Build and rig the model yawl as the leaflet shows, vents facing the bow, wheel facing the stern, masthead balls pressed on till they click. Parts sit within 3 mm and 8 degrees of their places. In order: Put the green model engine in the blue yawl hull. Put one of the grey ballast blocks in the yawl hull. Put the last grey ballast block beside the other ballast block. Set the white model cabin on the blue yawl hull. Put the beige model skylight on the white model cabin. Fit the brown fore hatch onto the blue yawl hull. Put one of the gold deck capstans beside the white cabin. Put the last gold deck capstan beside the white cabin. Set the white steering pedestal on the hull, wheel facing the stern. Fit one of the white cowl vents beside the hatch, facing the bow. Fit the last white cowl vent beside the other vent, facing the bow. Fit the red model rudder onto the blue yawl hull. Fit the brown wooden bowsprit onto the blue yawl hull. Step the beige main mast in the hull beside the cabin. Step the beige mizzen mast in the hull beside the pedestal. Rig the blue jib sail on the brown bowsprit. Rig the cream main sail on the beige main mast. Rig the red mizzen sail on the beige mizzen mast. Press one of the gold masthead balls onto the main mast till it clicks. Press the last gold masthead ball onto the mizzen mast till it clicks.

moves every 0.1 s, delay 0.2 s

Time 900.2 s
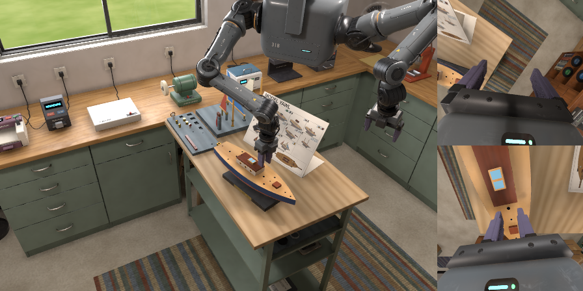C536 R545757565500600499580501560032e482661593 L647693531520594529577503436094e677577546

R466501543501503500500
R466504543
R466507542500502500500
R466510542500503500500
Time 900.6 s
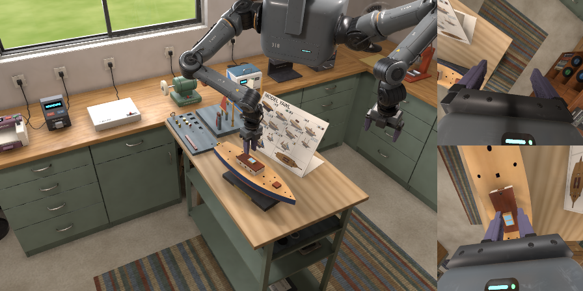C536 R532755582500600499582501558032e465659606 L647693531520594529577503436094e677577546

R467512542e472494547
R467513542501502500500e475491549
R467514542e478491553
R468515542500502500500e481490555
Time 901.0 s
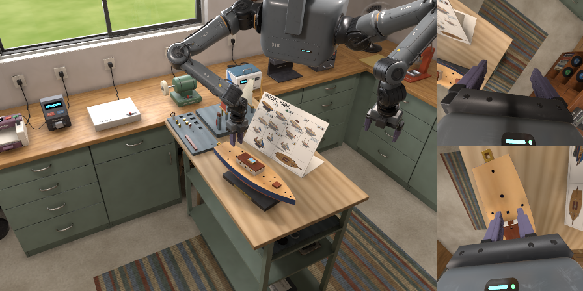C536 R517759601500600499584501554032e451658627 L647693531520594529577503436094e677577546

R469515542e485488555
R468515542500502500500e490486554
R469515542500502500500
R470515543e498487553
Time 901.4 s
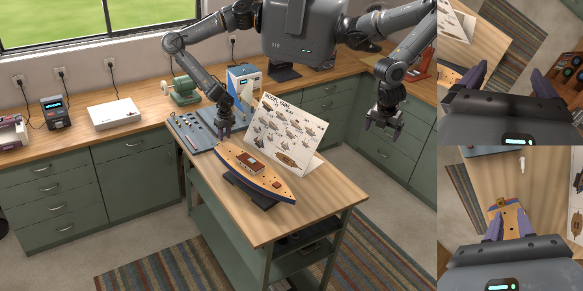C536 R503765620500600500585500552032e444653650 L647693531520594529577503436094e677577546

R470514544499502500500
R470514544
R470514543500501500500
R470513544500502500500
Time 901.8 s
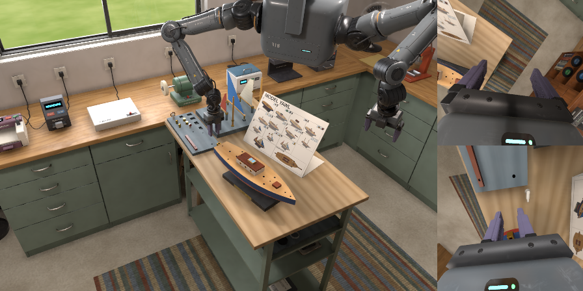C536 R489772639500600500587500550032e443647673 L647693531520594528577503436094e677577546

R471512545500503500500
R471512544
R471512544
R472511545
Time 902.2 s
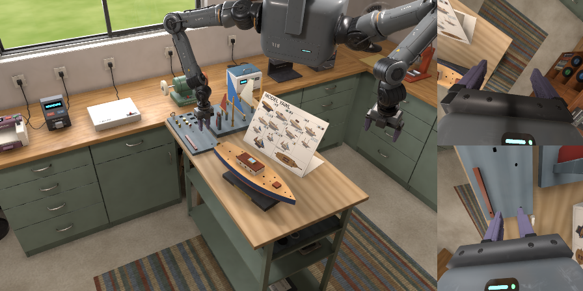C536 R474778661500600500588500547032e444642685 L647693531520594529577503436094e677577546

R472510546
R472509546
R472509546e504503508
R474508543e504506506
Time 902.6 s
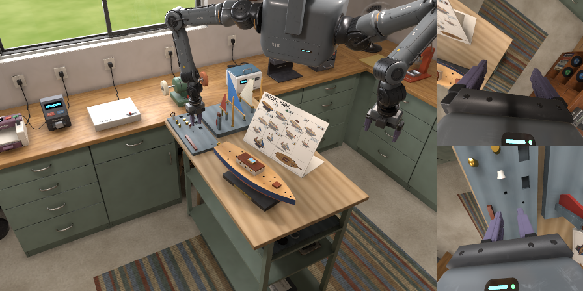C536 R462783681500600500589500546032e446640690 L647693531520594528577503436094e677577546

R478507539e503508503
R483506526
R490505516
R496502507
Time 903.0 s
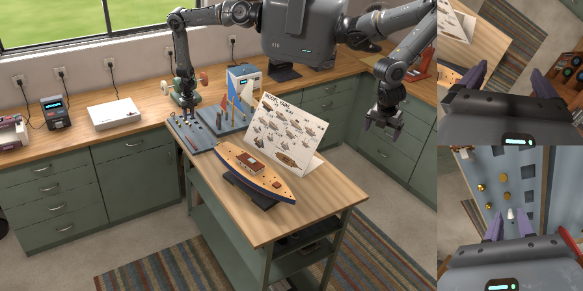C536 R451787700500600500589500546032e447642692 L647693531520594528577503436094e677577546

R499501502
hold
hold
R501505500
